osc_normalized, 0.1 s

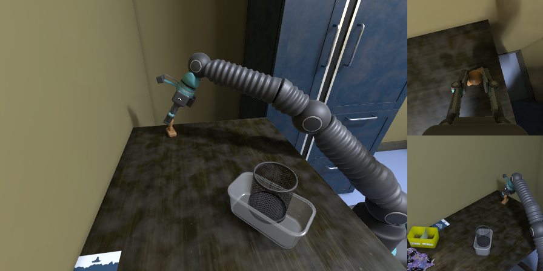R 780 -328 71, 53 -11 -84, -20 -98 0, 30. Camera 715 346 394, -9 -85 -52, -99 12 -3

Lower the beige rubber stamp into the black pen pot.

[-0.014, 0.014, 0.036, 0.000, 0.000, 0.000, 0.40]
